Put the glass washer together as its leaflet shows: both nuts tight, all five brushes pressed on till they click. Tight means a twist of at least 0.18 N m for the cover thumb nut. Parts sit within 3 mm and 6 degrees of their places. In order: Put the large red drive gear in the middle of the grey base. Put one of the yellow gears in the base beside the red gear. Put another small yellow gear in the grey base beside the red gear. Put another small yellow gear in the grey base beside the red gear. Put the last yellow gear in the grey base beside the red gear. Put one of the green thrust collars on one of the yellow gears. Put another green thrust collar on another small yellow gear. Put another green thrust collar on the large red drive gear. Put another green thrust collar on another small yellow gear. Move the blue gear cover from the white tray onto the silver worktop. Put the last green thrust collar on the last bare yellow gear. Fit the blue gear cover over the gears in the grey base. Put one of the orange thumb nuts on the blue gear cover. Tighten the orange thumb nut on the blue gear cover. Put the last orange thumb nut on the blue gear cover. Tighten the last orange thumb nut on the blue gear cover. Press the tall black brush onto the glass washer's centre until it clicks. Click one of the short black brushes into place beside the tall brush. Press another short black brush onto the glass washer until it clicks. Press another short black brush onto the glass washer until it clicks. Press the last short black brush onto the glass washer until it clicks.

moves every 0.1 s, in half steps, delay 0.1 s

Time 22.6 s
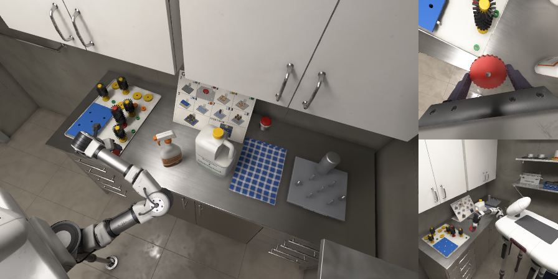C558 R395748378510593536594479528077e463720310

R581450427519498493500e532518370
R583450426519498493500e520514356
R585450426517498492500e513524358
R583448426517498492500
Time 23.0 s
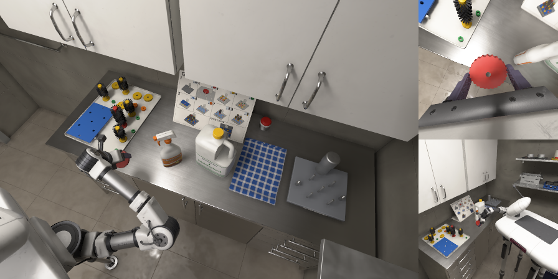C558 R412738363513587547592471527077e470721283

R583450428518498495500e498552375
R583450428518498495500e487548370
R583450426519500493500
R581450427519498493500
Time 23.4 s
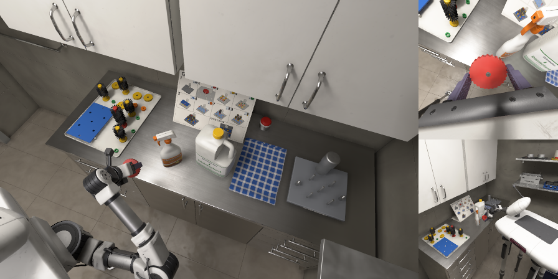C558 R428728349516580558590464525077e469730256

R578454430516498494500e475556418
R564462441514500496500e469532425
R545470457510500494500e474516445
R522484479
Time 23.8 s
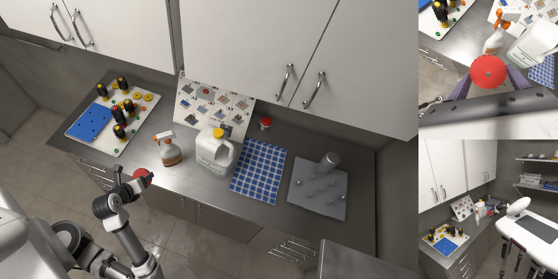C558 R443719335518572567588458521077e465740239

R510496494
hold
R500500500
hold
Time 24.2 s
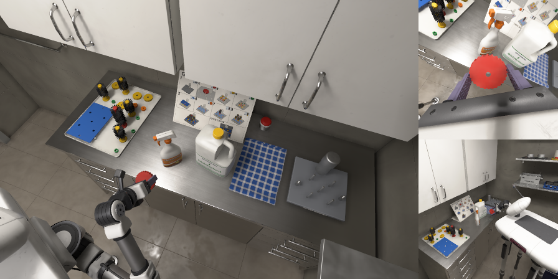C558 R446717332519570569587456521077e463742236

B503498500
B511493500
B523486500
B535479499
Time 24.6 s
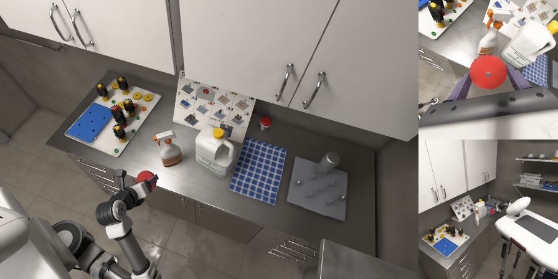C558 R449716333519570569587456521077e465741236

B545474499
B552469499
B557467500
B558466500
